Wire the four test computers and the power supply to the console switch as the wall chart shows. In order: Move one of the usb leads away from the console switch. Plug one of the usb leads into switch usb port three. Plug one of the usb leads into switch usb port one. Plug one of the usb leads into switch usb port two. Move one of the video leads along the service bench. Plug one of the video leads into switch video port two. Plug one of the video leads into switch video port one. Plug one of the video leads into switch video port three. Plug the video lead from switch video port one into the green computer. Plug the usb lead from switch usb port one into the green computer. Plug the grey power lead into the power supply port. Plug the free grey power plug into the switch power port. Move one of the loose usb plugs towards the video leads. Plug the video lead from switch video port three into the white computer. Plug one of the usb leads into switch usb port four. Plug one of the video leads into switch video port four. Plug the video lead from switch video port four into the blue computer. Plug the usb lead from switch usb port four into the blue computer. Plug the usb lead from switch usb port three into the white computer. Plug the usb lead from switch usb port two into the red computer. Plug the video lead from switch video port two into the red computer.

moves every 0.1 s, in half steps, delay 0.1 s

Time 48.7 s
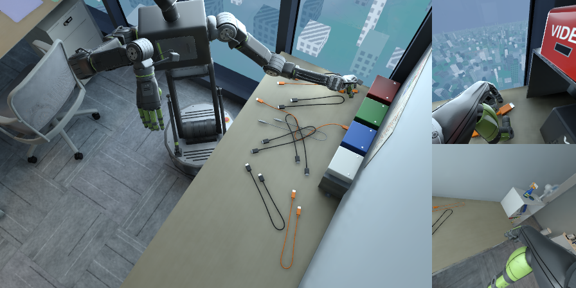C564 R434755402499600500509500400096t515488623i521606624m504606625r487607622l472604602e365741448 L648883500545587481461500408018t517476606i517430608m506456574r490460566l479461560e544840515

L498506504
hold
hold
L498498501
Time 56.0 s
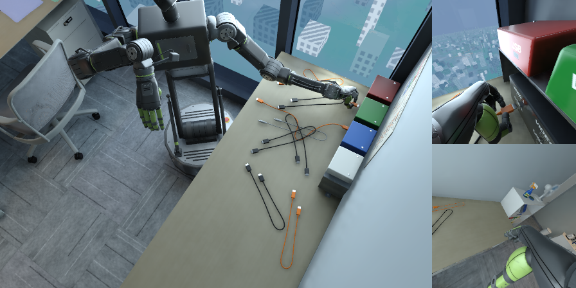C564 R434755402499600500509500400096t515488623i521606624m504606625r487607622l472604602e365741448 L642878478541586471442501419005t518469608i518443610m506455563r490457556l478458551e541842511

hold
hold
hold
L497496499502500499500
L501496497503500501500
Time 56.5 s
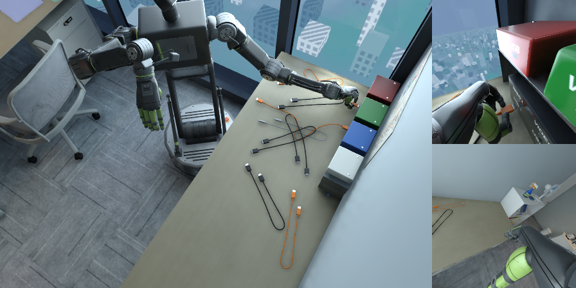C564 R434755402499600500509500400096t515488623i521606624m504606625r487607622l472604602e365741448 L643878478541586471442501419005t518469608i518443610m506455563r490457556l478458551e541842510

L502496496
L503496498
L503496498
L503496498
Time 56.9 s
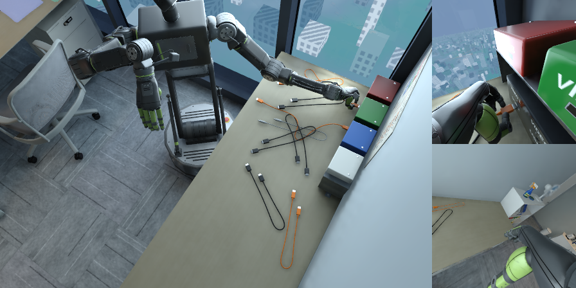C564 R434755402499600500509500400096t515488623i521606624m504606625r487607622l472604602e365741448 L643878477541587472442502419005t518469608i518443610m506455563r490457556l478458551e542841509

hold
L502496499
hold
hold
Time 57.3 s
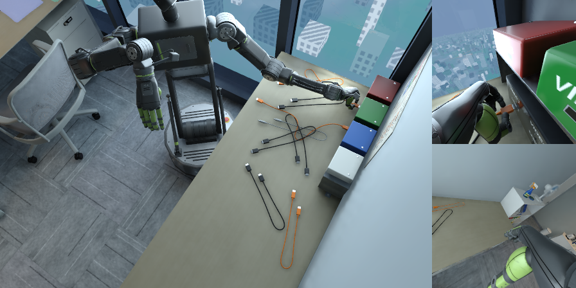C564 R434755402499600500510500400096t515488623i521606624m504606625r487607622l472604602e365741448 L644878477541587472442502419005t517469608i518443610m506455563r490457556l478458551e542840509

L501496497499496498500t501480487i506525480
L502496496499494498500t502478485i507527478
L503496493500492500500t502477485i506527477
L505496492500492500500t503477484
